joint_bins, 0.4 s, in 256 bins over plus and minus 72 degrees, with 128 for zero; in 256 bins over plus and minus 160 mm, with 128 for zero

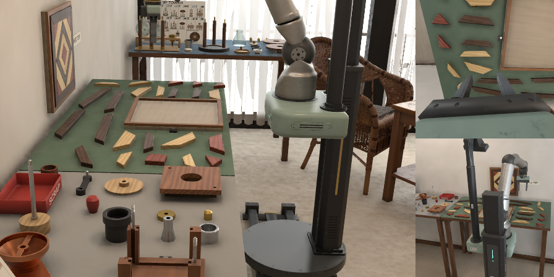R joints 9 22 -1 90 0 68 -16, 556 -87 222, 0 0 -100, -11 99 0, 56. Torso joints 453. Base. Camera 376 2004 569, -1 -94 -33, -100 0 3

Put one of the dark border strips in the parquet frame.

131 150 136 109 123 125 92 92 128 128 128 128
